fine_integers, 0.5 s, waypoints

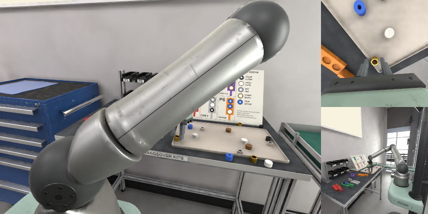R 477 -123 28, 0 0 -100, -49 -87 0, 35. Base. Camera -149 -199 385, 91 22 -35, 24 -97 1
47686,-12263,2828,-30401,7890,-24,3452,0,0,0

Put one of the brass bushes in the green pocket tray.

47697,-12286,2715,-30435,7762,-36,0,1,9,0
